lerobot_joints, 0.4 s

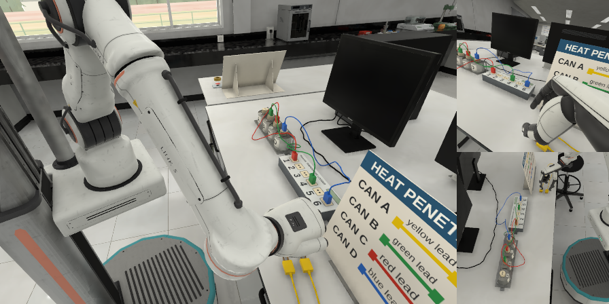R joints 76 35 106 -94 -71 97, 383 -425 94, 26 37 -89, 95 -23 19, 24, tips 21 35 176, 22 98 178, 9 62 106, -14 57 94, -30 56 84. Torso joints 533. Camera 75 -687 590, 42 71 -56, 85 -53 -4
{"j1.pos": 76.1, "j2.pos": 35.2, "j3.pos": 106.2, "j4.pos": -93.7, "j5.pos": -71.3, "j6.pos": 96.7, "grip.pos": 17, "thumb_x.pos": 21.3, "thumb_y.pos": 34.6, "thumb_z.pos": 176.4, "index_x.pos": 21.7, "index_y.pos": 97.7, "index_z.pos": 178.0, "middle_x.pos": 8.7, "middle_y.pos": 61.6, "middle_z.pos": 105.7, "ring_x.pos": -14.1, "ring_y.pos": 56.7, "ring_z.pos": 94.0, "little_x.pos": -30.1, "little_y.pos": 55.8, "little_z.pos": 84.3, "t1.pos": 533.2}

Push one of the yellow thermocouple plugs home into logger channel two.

{"j1.pos": 80.7, "j2.pos": 42.9, "j3.pos": 96.2, "j4.pos": -99.9, "j5.pos": -70.8, "j6.pos": 114.6, "grip.pos": 17, "thumb_x.pos": 21.4, "thumb_y.pos": 34.5, "thumb_z.pos": 176.4, "index_x.pos": 21.0, "index_y.pos": 97.6, "index_z.pos": 177.9, "middle_x.pos": 8.3, "middle_y.pos": 61.5, "middle_z.pos": 105.0, "ring_x.pos": -14.2, "ring_y.pos": 56.7, "ring_z.pos": 93.9, "little_x.pos": -29.7, "little_y.pos": 55.8, "little_z.pos": 84.5, "t1.pos": 533.3}
